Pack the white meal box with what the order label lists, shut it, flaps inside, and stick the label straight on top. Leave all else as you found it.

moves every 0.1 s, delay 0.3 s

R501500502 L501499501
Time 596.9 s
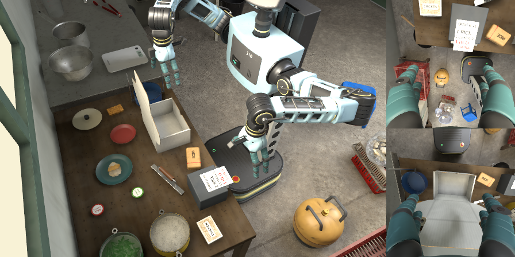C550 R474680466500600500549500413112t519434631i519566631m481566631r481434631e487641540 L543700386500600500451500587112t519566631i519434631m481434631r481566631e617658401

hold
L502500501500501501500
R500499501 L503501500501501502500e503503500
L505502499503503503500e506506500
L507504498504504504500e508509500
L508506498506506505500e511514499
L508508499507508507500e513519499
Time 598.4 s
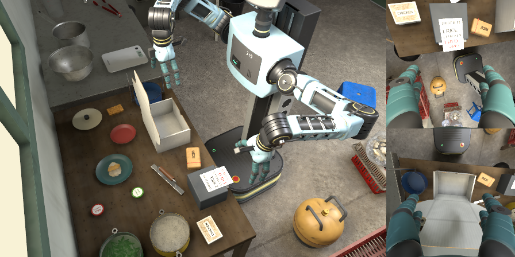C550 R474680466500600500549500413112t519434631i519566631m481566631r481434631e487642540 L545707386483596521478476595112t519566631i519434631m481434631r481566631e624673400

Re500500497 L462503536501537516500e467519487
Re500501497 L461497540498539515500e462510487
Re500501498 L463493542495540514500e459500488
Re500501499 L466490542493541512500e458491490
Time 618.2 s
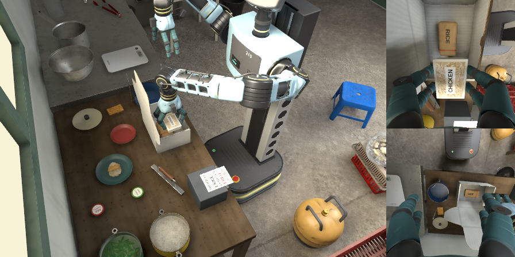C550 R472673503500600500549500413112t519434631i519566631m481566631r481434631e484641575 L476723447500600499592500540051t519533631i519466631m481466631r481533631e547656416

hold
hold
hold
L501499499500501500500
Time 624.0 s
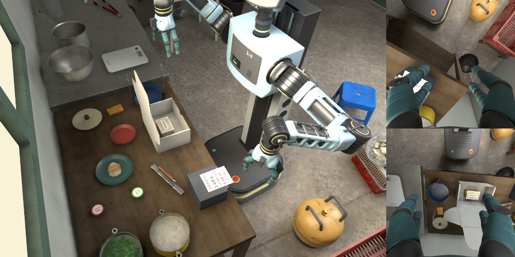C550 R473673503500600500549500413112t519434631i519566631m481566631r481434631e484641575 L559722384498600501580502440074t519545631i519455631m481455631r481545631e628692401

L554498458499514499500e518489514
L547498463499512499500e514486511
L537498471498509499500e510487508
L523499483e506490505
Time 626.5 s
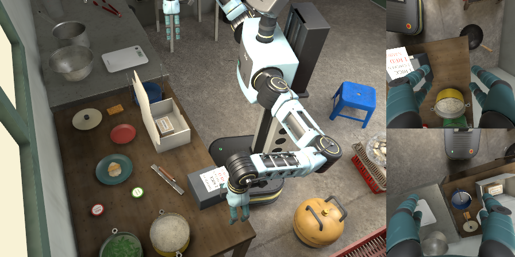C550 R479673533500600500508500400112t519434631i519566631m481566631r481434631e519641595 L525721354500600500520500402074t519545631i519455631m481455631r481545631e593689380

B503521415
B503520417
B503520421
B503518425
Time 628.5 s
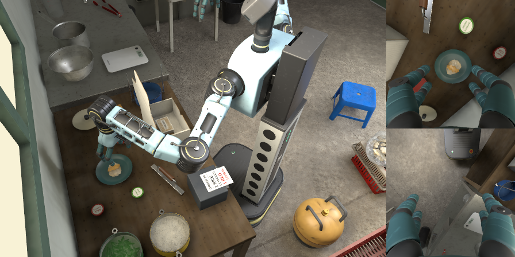C550 R516673571500600500439500421112t519434631i519566631m481566631r481434631e587641589 L429721406500600500449500414072t519544631i519456631m481455631r481544631e498689380

L477501439498513503500t500495500i500507500m500507500r500493500
L477507440498513503500t500498500i500502500m500502500r500497500
L479517444497514503500t500501500r500501500
L484533456497513503500m500498500r500502500
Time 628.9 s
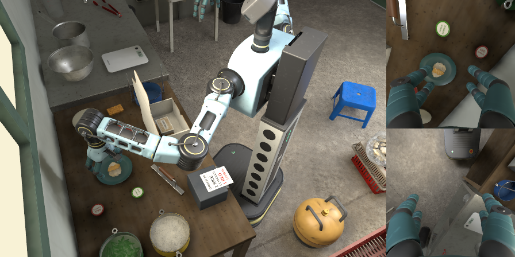C550 R516673571500600500439500421112t519434631i519566631m481566631r481434631e587641589 L422721390499600500440499420062t519538631i519460631m481461631r481539631e497685381

L489546470497512503500
L495548484498509503500
L499540493498507502500
L502525498
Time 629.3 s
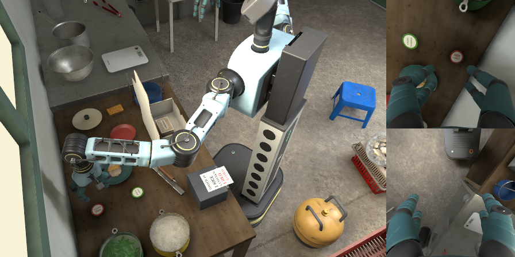C550 R516673571500600500439500421112t519434631i519566631m481566631r481434631e587641589 L415727370496600499428497431058t519537631i519463631m481463631r481537631e491684383

hold
hold
hold
hold
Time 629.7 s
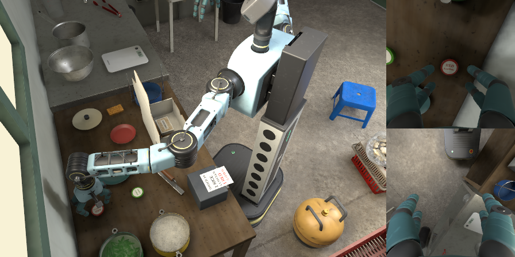C550 R516673571500600500439500421112t519434631i519566631m481566631r481434631e587641589 L413741366494600497422494438059t519538631i519463631m481462631r481537631e491685383

hold
hold
L501498501
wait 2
L502499501
hold
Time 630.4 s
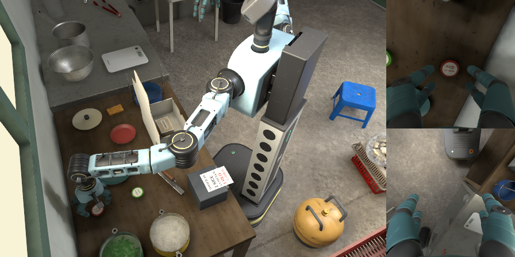C550 R516673571500600500439500421112t519434631i519566631m481566631r481434631e587641589 L413742366494600497422493438059t519538631i519463631m481462631r481537631e492685383

hold
L501508500t500495500i500505500m500505500r500495500
L501516500
L501520500t500495500m500505500r500495500
L502519500t500495500i500505500m500505500r500495500
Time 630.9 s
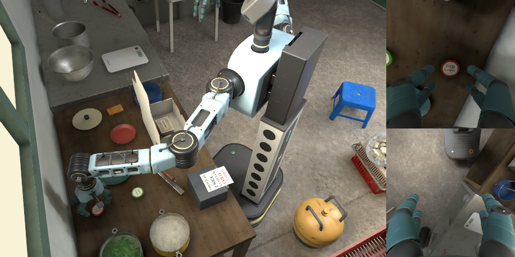C550 R516673571500600500439500421112t519434631i519566631m481566631r481434631e587641589 L413742367494600497422493438059t519538631i519463631m481462631r481537631e492685383

L502515500t500495500i500505500m500505500r500495500
L501512500t500495500i500505500m500505500r500495500
L501507500t500495500i500505500m500505500r500495500
Lt500495500i500506500m500506500r500494500
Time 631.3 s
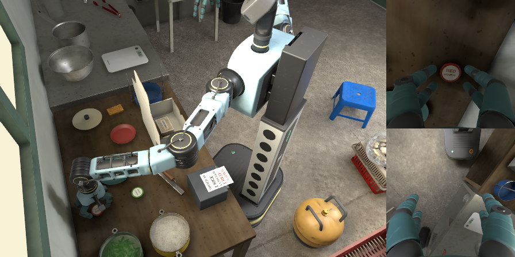C550 R516673571500600500439500421112t519434631i519566631m481566631r481434631e587641589 L413748366494600497422494438049t519532631i519467631m481467631r481532631e491686383

Lt500495500i500506500m500506500r500494500
Lt500495500i500506500m500506500r500494500
Lt500495500i500506500m500506500r500494500
Lt500498500i500506500m500506500r500494500
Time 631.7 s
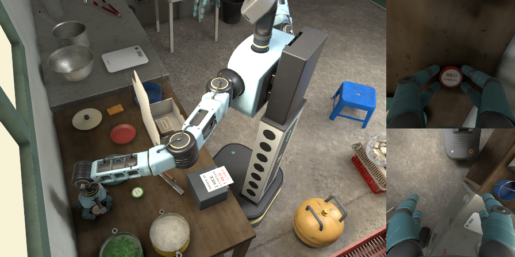C550 R516673571500600500439500421112t519434631i519566631m481566631r481434631e587641589 L413752366494600497422493438036t519526631i519473631m481473631r481527631e491686383

Li500503499m500503499r500497499
Lt500497499i500506498m500506498r500494498
Lt500496499
Lm500505498
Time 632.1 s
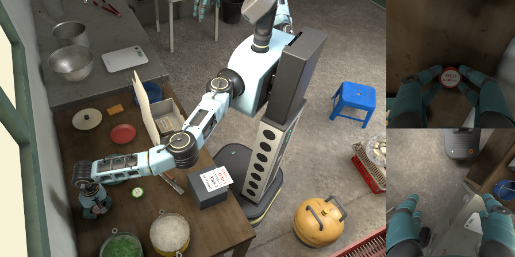C550 R516673571500600500439500421112t519434631i519566631m481566631r481434631e587641589 L413752366494600497422493438028t519522631i519477632m481478632r481522632e491686383

hold
L501498500
L501491500
L501481501
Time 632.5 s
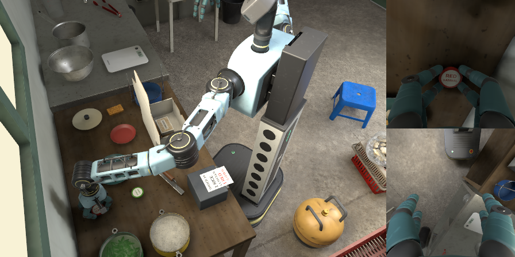C550 R516673571500600500439500421112t519434631i519566631m481566631r481434631e587641589 L413752366494600497422493438027t519522631i519478631m481479631r481521631e491686383

L502465501500502500500
L502452501500505500500e501499498
L503442506501508499500e499499501
L504439515501509499500
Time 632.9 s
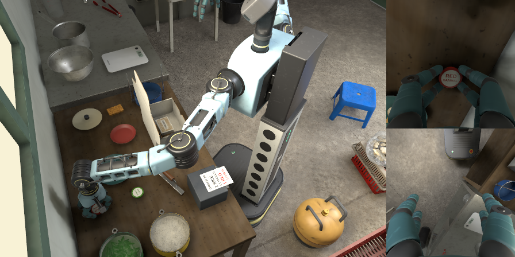C550 R516673571500600500439500421112t519434631i519566631m481566631r481434631e587641589 L413749366494600497422493438027t519522631i519478631m481479631r481521631e491686383

L506448531500510499500
L508462547500511498500
L511478559500512498500
L512489565501513498500
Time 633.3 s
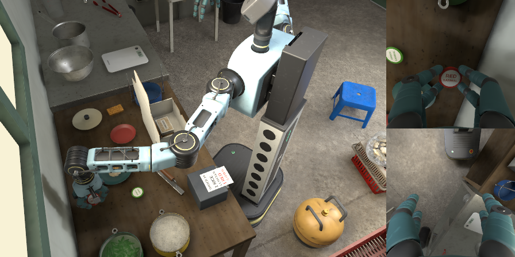C550 R516673571500600500439500421112t519434631i519566631m481566631r481434631e587641589 L414731368494600498417494444027t519522631i519478631m481479631r481521631e492685383

L512496568501513498500
L512498569501513497500
L512499569501512497500
L513499569501512497500
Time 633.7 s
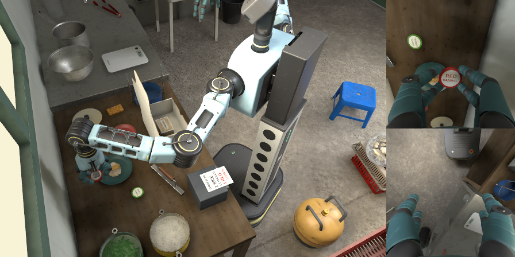C550 R516673571500600500439500421112t519434631i519566631m481566631r481434631e587641589 L416721386495600498411495456027t519522631i519478631m481479631r481521631e494684382

L513498568501511498500
L512498566501510498500
L511498557501508499500
L509499545501506499500
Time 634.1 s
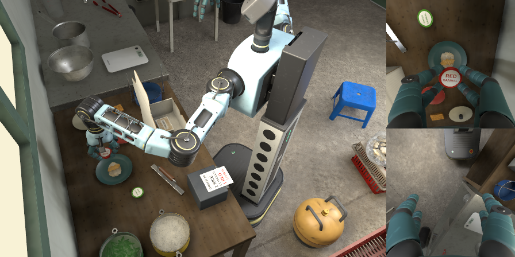C550 R516673571500600500439500421112t519434631i519566631m481566631r481434631e587641589 L420721410498600499405498469027t519522631i519478631m481479631r481521631e491684383

L506499528501504499500
hold
L502499504
hold
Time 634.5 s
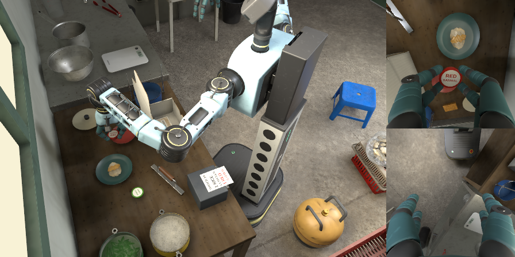C550 R516673571500600500439500421112t519434631i519566631m481566631r481434631e587641589 L424721430499600499402499479027t519522631i519478631m481479631r481521631e485683387

hold
B500500501
B500499505
B499497513
B499495523
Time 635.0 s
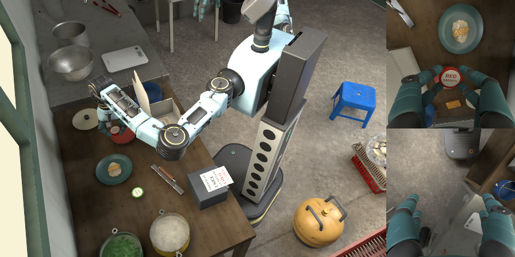C550 R516673571500600500439500421112t519434631i519566631m481566631r481434631e587641589 L424721433500600500402500481027t519522631i519478631m481479631r481521631e484683388

L502499500 B498493533
B498491542
B498489551
B498488558
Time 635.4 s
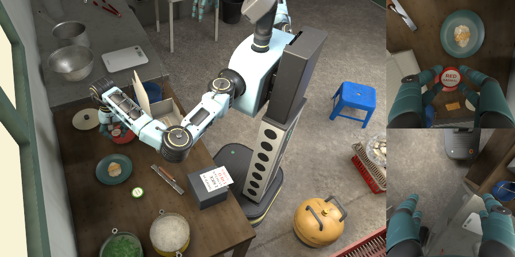C550 R514673570500600500441500419112t519434631i519566631m481566631r481434631e585641591 L427721429500600500403500477027t519522631i519478631m481479631r481521631e488683386

B497486565
B497485571
B497483576
B497483580
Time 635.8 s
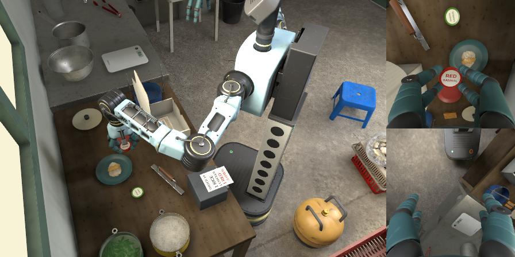C550 R505673564500600500453500412112t519434631i519566631m481566631r481434631e572641594 L439721412500600500407500464027t519522631i519478631m481479631r481521631e505683377

B496482583
B496482585
B496481586
B497481585
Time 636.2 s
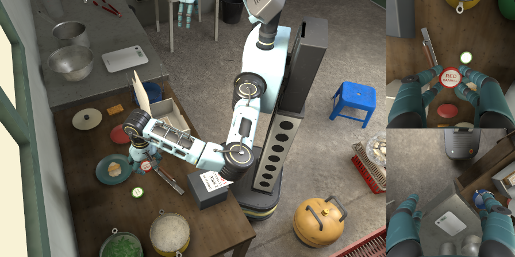C550 R494673552500600500473500404112t519434631i519566631m481566631r481434631e553641596 L461721389500600500417500445027t519522631i519478631m481479631r481521631e533683370

B497482583
B497483579
B497484576
B497485571
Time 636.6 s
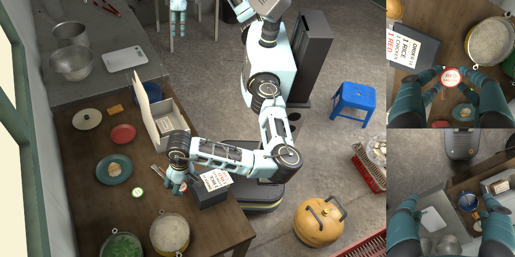C550 R484673535500600500498500400112t519434631i519566631m481566631r481434631e531641593 L493721370500600500433500426027t519522631i519478631m481479631r481521631e567683369

B497486565
B497487557
B498489549
B498491541
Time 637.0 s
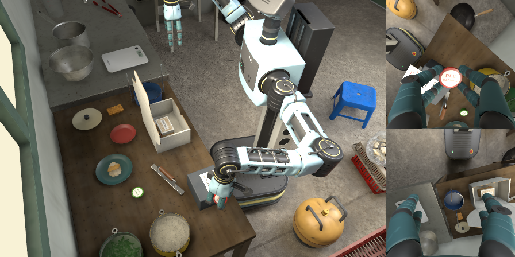C550 R479673519500600500520500402112t519434631i519566631m481566631r481434631e512641585 L524721360500600500451500413027t519522631i519478631m481479631r481521631e597683375

B499493532
B499495523
B499498513
hold
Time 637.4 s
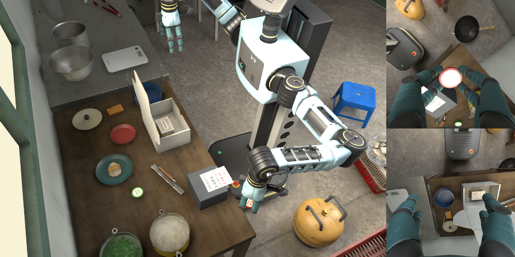C550 R478673509500600500534500406112t519434631i519566631m481566631r481434631e500641578 L546721357500600500464500407027t519522631i519478631m481479631r481521631e616683383

hold
hold
hold
hold
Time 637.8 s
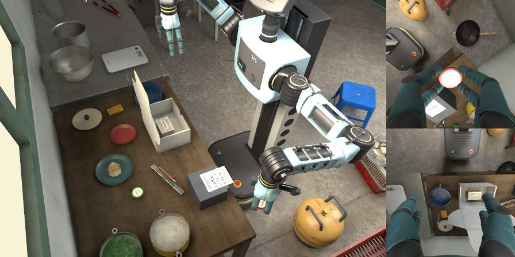C550 R478673505500600500538500408112t519434631i519566631m481566631r481434631e497641576 L553721357500600500468500405027t519522631i519478631m481479631r481521631e621683386

hold
hold
R490506496500490500500t500511500i500490500m500490500r500510500 L496499507500501500500
R478512490500479500500t500512500i500488500m500488500r500512500 L489499515500503500500
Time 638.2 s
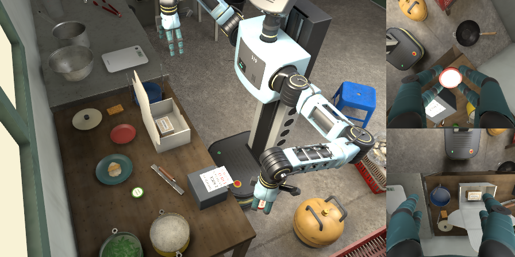C550 R478673505500600500538500408112t519434631i519566631m481566631r481434631e497641576 L552721357500600500468500405027t519522631i519478631m481479631r481521631e621683386

R466519483500465500500t500511500i500489500m500489500r500511500 L479500526500506500500
R460521480500456500500t500510499i500490499m500490499r500510499 L471500535500508500500
R459522480500450501500t500511500i500489500m500489500r500511500 L465500544500511500500
R461521481499448501500t500511500i500489500m500489500r500511500 L462500549500513500500
